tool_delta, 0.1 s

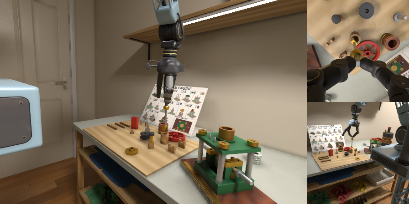R 63 79 658, 0 100 6, -4 -6 100, 5, tips 0 -15 175, 30 98 175, 0 13 177, -30 106 171. Camera 1096, 1 15 99, 100 -5 0

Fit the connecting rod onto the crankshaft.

R490484487500500505495t500529484i500497502m500457472r500496502
